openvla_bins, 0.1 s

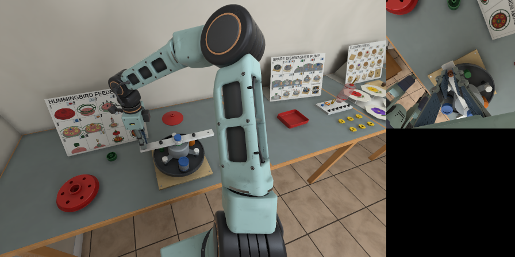R -210 59 705, 0 71 71, -8 -70 71, 14. Base. Camera 727, 0 -70 -71

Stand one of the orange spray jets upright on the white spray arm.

129 129 126 128 128 128 0 128 128 128
